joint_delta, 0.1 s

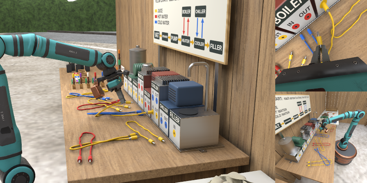R joints -15 -10 116 -18 58 -129, 604 84 94, 34 -19 -92, -47 -88 1, 8. Base. Camera 173 -1426 536, 31 92 -24, 95 -32 -1

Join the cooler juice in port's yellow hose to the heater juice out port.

R462536481537447382492 B500500500
